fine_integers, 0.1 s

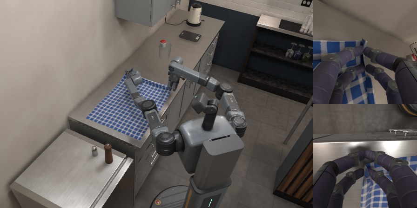R 789 -125 959, 1 2 -100, -71 71 0, 0, tips 22 -5 176, 22 7 177, -22 9 177, -22 -9 177. L 1068 154 958, 90 -7 -44, 28 -68 68, 0, tips 21 5 174, 22 -9 178, -22 -8 177, -22 10 177. Camera -801 677 2449, 67 -28 -69, -33 -94 7
78947,-12528,95889,-11924,28859,144,0,2211,-494,17595,2211,723,17650,-2211,893,17725,-2211,-927,17714,106821,15376,95843,21449,8835,12923,0,2125,472,17389,2211,-948,17813,-2211,-821,17727,-2211,999,17721

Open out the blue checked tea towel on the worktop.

78951,-12529,95891,-11920,28860,142,0,2211,2412,15821,2211,-3535,14871,-2211,-3500,14748,-2211,3545,14749,106830,15387,95843,21445,8832,12927,0,2213,-2079,15906,2211,3526,14842,-2211,3679,14767,-2211,-3509,14819
